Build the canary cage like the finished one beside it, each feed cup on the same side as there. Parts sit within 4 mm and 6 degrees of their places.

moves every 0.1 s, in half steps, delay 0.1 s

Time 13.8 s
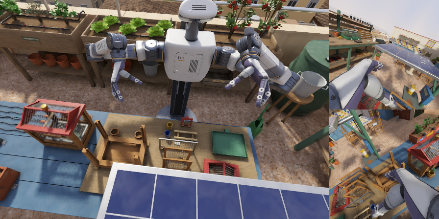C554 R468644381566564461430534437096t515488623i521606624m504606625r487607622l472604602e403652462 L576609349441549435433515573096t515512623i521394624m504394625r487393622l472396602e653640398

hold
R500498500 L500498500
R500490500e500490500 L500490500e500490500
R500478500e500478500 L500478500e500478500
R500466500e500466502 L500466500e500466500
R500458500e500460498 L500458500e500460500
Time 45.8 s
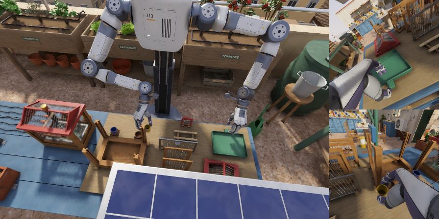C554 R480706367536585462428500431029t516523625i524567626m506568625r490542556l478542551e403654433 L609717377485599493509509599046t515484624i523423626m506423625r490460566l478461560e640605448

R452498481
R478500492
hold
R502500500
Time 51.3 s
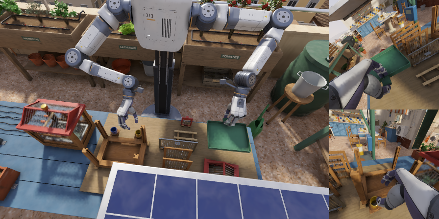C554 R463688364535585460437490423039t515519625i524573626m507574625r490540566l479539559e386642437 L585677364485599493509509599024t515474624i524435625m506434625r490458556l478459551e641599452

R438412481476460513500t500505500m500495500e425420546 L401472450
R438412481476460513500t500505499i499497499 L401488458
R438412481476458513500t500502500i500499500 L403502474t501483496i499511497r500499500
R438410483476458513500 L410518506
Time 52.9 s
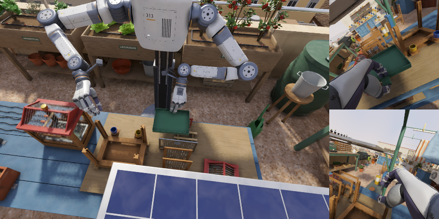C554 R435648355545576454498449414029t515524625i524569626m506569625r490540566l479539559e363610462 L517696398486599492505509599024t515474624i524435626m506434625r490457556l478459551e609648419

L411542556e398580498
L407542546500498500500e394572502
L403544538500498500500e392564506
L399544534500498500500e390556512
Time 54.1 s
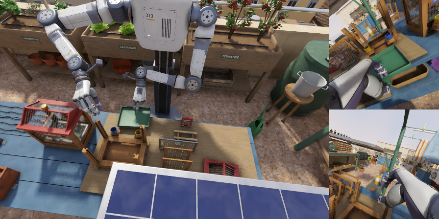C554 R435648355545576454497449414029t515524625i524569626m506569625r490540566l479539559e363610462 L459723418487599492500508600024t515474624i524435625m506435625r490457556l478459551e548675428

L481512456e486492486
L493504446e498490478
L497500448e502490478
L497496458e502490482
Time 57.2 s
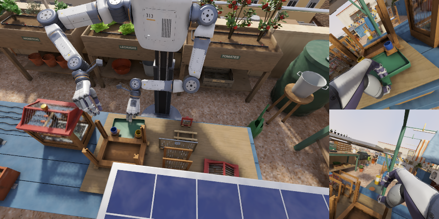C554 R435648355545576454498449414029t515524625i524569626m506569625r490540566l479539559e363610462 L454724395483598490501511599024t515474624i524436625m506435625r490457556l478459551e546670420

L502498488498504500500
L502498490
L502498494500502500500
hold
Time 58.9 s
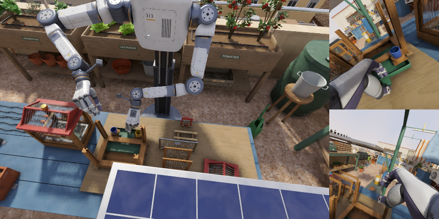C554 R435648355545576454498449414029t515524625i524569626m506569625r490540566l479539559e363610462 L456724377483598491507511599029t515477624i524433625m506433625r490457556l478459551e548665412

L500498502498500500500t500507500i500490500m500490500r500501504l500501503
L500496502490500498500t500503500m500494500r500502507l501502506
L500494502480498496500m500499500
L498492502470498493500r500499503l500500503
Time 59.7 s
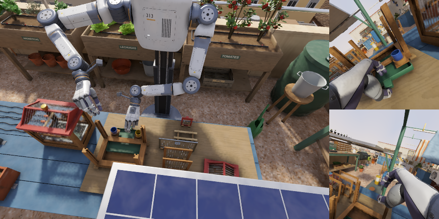C554 R435648355545576454498449414029t515524625i524569626m506569625r490540566l479539559e363610462 L456722377489592463506538592047t515484624i524422625m506422625r490459565l478461559e544667416

L496496498462498495500e481522540
L496498496466498495500r500500501e481522542
L496498488470500495500e483516534
L497498474482500498500e488510524
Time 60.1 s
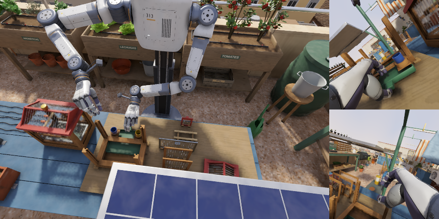C554 R435648355545576454498449414029t515524625i524569626m506569625r490540566l479539559e363610462 L456720375493580441507560580047t515485624i524422625m506422625r490460566l479461560e540671424

L497500460492500500500
L495500452
L495500450
L495500458
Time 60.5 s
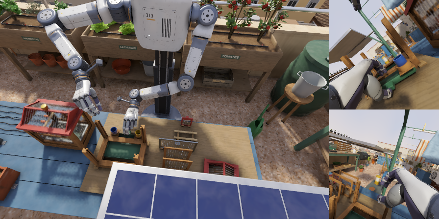C554 R435648355545576454498449414029t515524625i524569626m506569625r490540566l479539559e363610462 L455720367493577436508564576047t515485624i524422625m506422625r490460566l479461560e538670423

L497500470
L498498480
L500500488
L500500494
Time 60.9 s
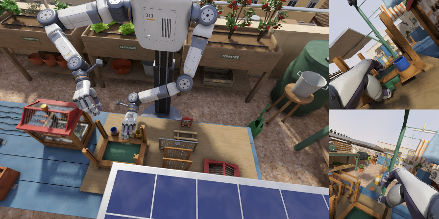C554 R435648355545576454498449414029t515524625i524569626m506569625r490540566l479539559e363610462 L454720361493577436508564576047t515485624i524422625m506422625r490460566l479461560e536669422

hold
hold
L500492510
L502484524
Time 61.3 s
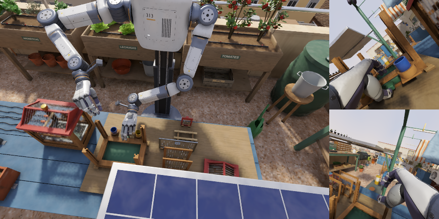C554 R435648355545576454498449414029t515524625i524569626m506569625r490540566l479539559e363610462 L454720361493577436508564576047t515485624i524422625m506422625r490460566l479461560e537669422

L505470544
L509458554t500494500i500506500m500506500
L513444546t500488500i500512500m500512500e530504495
L518436522502500498500t500497500i500501500m500502500e530496483
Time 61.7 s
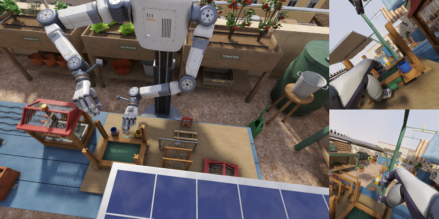C554 R435648355545576454498449414029t515524625i524569626m506569625r490540566l479539559e363610462 L456711371493577436508564576036t515479625i524428626m506428626r490460566l479461560e542670423

L520424486504500498500t501491498i499504499m500504498r500500498l500500498e533488469
L525416457508498500500t500496500i500504500m500504500r499500500l500501500e535480459
L527412437508498500500t500497500i500504500m500504500r500500501e535472451
L527412433508500498500t500502500i500499500m500499500r500500501l500500501e531468453
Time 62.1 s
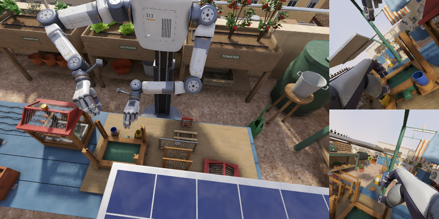C554 R435648355545576454498449414029t515524625i524569626m506569625r490540566l479539559e363610462 L461695364494580440507560579025t515473624i524433625m506433625r490460566l479461559e549667415

L529410433508500498500t500493499i500503499m500503499r500500499l500499499e529466453
L529410433508500500500t500501500i500499500m500499500r500499500l500499500e527462455
L531412431508500500500t500495499i500503500m500503500r500500499l500500499e527460455
L535422431508500498500t500502501i500501501m500500501r500500501l500500501e525460459
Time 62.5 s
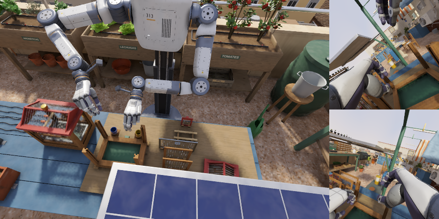C554 R435648355545576454498449414029t515524625i524569626m506569625r490540566l479539559e363610462 L467677351494583445508556583023t515471624i524433625m506434625r490459566l478461559e555659406

L545440429510500498500t500496500i500502500m500502500r500500499l501500500e533462465
L554458427514500498500t500502500m499500500r500500501e541466471
L566480425516500498500t500502500m500499500e548470477
L576498424518500498500i500499500m500499500e554472481
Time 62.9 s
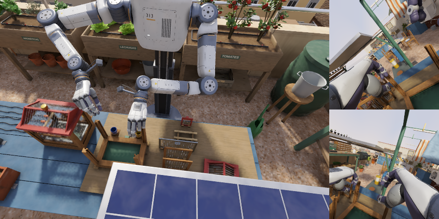C554 R435648355545576454498449414029t515524625i524569626m506569625r490540566l479539559e363610462 L477668337495588453509548587021t515471624i523435625m506434625r490460566l479461559e562652399

L582510422520500498500
L586516420520500498500
L586518422520500498500
L586520422520500498500
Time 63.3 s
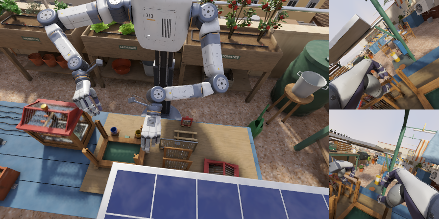C554 R435648355545576454498449414029t515524625i524569626m506569625r490540566l479539559e363610462 L494671321496594465510535593023t515472624i524434625m506434625r490460566l479460559e573647397

L586518420520500498500e534464485
L586518420520500496500
L584518422520500498500
L584520424522500498500
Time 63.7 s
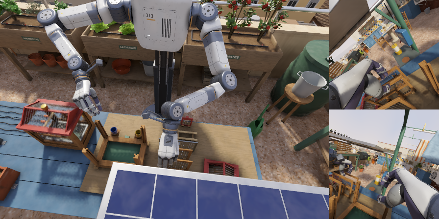C554 R435648355545576454498449414029t515524625i524569626m506569625r490540566l479539559e363610462 L512675306498598480510520597023t515472624i524434625m506434625r490460566l479460559e578640394

L586518424520500498500
L584516422520500496500
L575518430518500496500
L563514439516498498500
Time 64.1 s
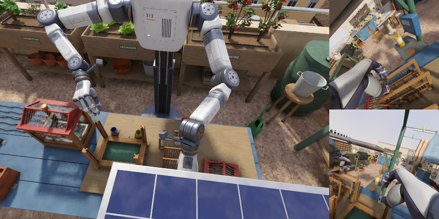C554 R436648355545576454498449414029t515524625i524569626m506569625r490540566l479539559e363610462 L529679291499600494510506599023t515472624i524434625m506434625r490460566l479460559e575633389

L547510457510498498500
L529506473506500498500
L514504488
hold
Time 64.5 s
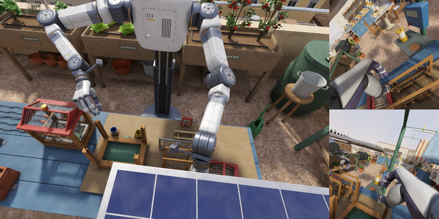C554 R435648355545576454498449414029t515524625i524569626m506569625r490540566l479539559e363610462 L536680285500600500510500599023t515472624i524434625m506434625r490460566l479460559e568628386

hold
hold
hold
L500514500
L500528500
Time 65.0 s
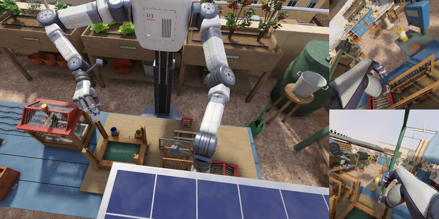C554 R435648355545576454498449414029t515524625i524569626m506569625r490540566l479539559e363610462 L536681285500600500510500599023t515472624i524434625m506434625r490460566l479460559e568628386

L500538502
L500538500t500496500i500504500m500504500
L498530500
L498520500t500496500i500504500m500504500
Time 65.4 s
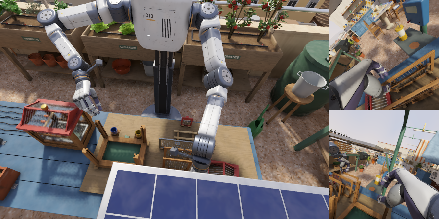C554 R435648355545576454498449414029t515524625i524569626m506569625r490540566l479539559e363610462 L536688285500600500510500599019t515470624i524436625m506436625r490460566l479460559e565630386

L500510500t500497500i500504500m500505500
Lt500497500i500504500
L500500500t500497500i500505500m500505500
Lt500497500i500505500m500505500
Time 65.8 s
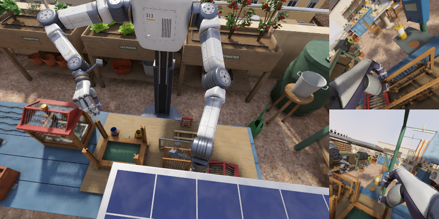C554 R435648355545576454498449414029t515524625i524569626m506569625r490540566l479539559e363610462 L536690285500600500510500599010t515466624i524441625m506441625r490460566l479460559e565630387

Lt500497500i500505500m500505500
Lt500496500i500505500m500505500
Lt500499500i500501500m500501500
Lt500493497i499502498m500502498r500500499
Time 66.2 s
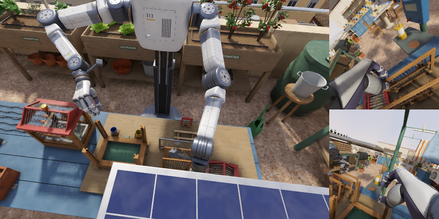C554 R435648355545576454498449414029t515524625i524569626m506569625r490540566l479539559e363610462 L536690285500600500510500599003t515465625i524446626m506446626r490460566l479460559e565630387

Lt501487495i499505497m499505496r500500497l500500497
Lt501485494i498507497m499507496
L500500500r500500497
R504498502500498504500 L500496500r500500497l501500498
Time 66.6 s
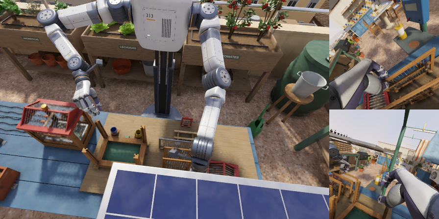C554 R435648355545576454498449414029t515524625i524569626m506569625r490540566l479539559e363610462 L536690285500600500510500599001t515462623i523446625m506446625r490460563l479460557e565630387

R512496502498496508500 L500488500t502487496r500500497l501499498
R530490505494490518500 L500474500r500500497l500499498
R548484507487482528500e505482472 L500458500
R562476509483476536500 L502440504r500499497l500500498e530482497
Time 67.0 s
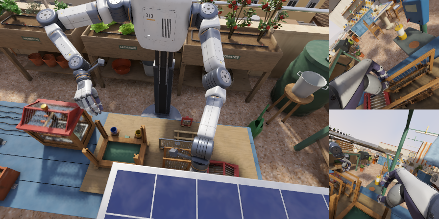C554 R439647356541579453506447416029t515524625i524569626m506569625r490540566l479539559e364608459 L536687285500600500510500599001t515462624i523446625m506446625r490460560l479459554e567629386

R570474511483474540500 L502422508e538476497
R570474513483474542500 L504406512r500499498l500499498
R572474513483474542500 L502396518
R572474513483472542500 L502388520t501486495m500505498r499499499l500499499
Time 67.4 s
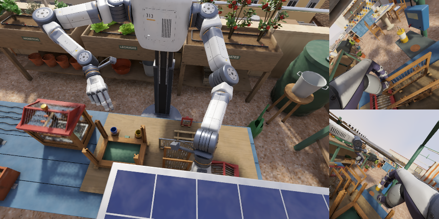C554 R452642358527582449536443426029t515524625i524569626m506569625r490540566l479539559e366603450 L536671287500600500510500599001t516463624i523446625m506447624r490459557l478459552e575625386

R572476511483472542500 L502386522
R570476511481474542500 L501392528
R570476511481474542500 L501396538r500499499
R570476513483474542500e539442439 L497414540500508500500e534470503
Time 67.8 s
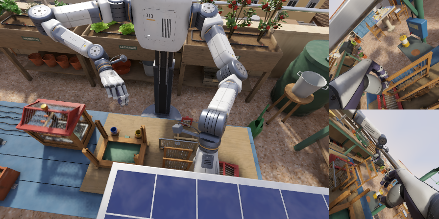C554 R466637360513581443565449443029t515524625i524569626m506569625r490540566l479539559e372595438 L536648292500600499510501599001t515462624i523446625m506446625r490458557l478458551e581618386

R570476513483472542500e549430439 L487436534498518498500
R570476513483472542500e555432441 L473460527496528496500
R570478513483474542500e557430445 L464476519494536494500
R570478513483474542500e567426447 L460482517492540494500
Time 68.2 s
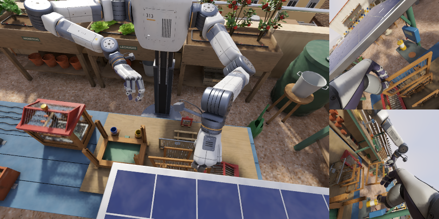C554 R480632363501575434586466463029t515524625i524569626m506569625r490540566l479539559e383581426 L533636298502600497524502597001t515462624i523446625m506446625r490458556l478458551e585615386

R568478513483474540500e575420456 L460486517492542494500
R564478511483474538500 L460486523492542496500
R560480511485476536500 L461488531492542496500
R546484509487482528500 L461488539492542494500
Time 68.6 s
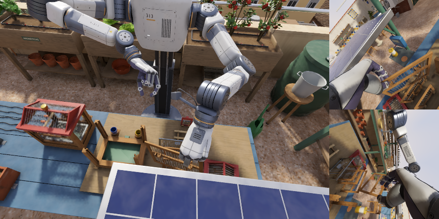C554 R493628365494566425598489483029t515524625i524569626m506569625r490540566l479539559e398566419 L525633302505599490551506586001t515462624i523446625m506446625r490458556l478458551e585615386

R530490507492488518500 L463490543492540494500
R514494504496494510500 L463492547494540494500
L463494549494540494500
L463494553492542494500
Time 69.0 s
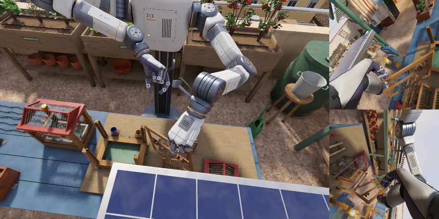C554 R498626366492561421600500490029t515524625i524569626m506569625r490540566l479539559e404560417 L517632311506598483574507567001t515462624i523446625m506446625r490458556l478458551e587617387

L465494553492542494500
L465492553492542494500
L465492553494540494500
L463494553494540494500t500487495
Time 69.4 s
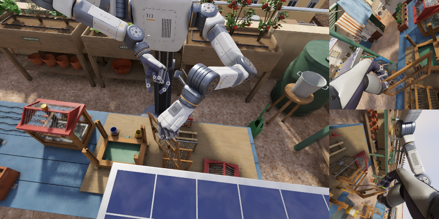C554 R498626366492561421600500490029t515524625i524569626m506569625r490540566l479539559e404560417 L510630321505597476590507543001t515462624i523446625m506446625r490458556l478458551e588618388

L463494553494542494500
R500500500 L465494551492542494500
L465492551492542494500
L467494549494538494500
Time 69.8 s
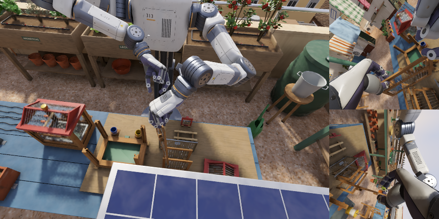C554 R498626366492561421600500490029t515524625i524569626m506569625r490540566l479539559e404560417 L503629331501595469599504515001t515462624i523446625m506446625r490458556l478458551e586619388

L471494545494534496500
L479496534496526496500
L486496524498518498500
L492498512500510498500
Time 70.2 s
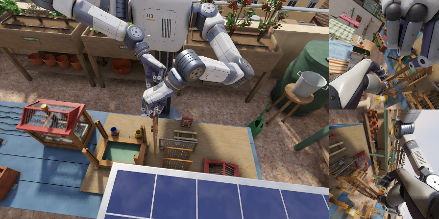C554 R498626366492561421600500490029t515524625i524569626m506569625r490540566l479539559e404560417 L497628339497594466600500493001t515462624i523446625m506446625r490458556l478458551e585618387

hold
hold
hold
L500498500
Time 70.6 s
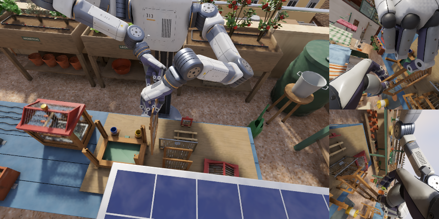C554 R498626366492561421600500490029t515524625i524569626m506569625r490540566l479539559e404560417 L496628340497594466599500490001t515462624i523446625m506446625r490458556l478458551e584618387

hold
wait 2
R498504494500498498500
R498510488502498496500
R496520478502496494500
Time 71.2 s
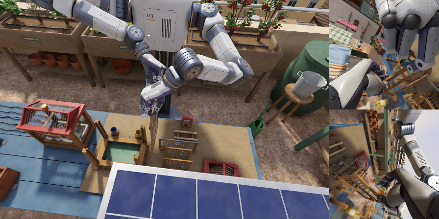C554 R498626365493561421600499491029t515524625i524569626m506569625r490540566l479539559e403562417 L496628340497594466600500490001t515462624i523446625m506446625r490458556l478458551e584618387

R495524470502494494500
R495526468502494494500
R497522470502496496500
R498520476
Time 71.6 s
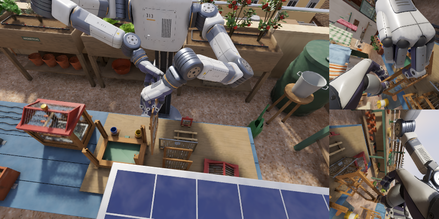C554 R498631359498563422600495494029t515524625i524569626m506569625r490540566l479539559e401568415 L496628340497594466600500490001t515462624i523446625m506446625r490458556l478458551e584618387

R500518480t500505500i500494500m500495500
R500514484
R500512486t499505500i500494500m500495500
Rt499505500i500494500m500495500
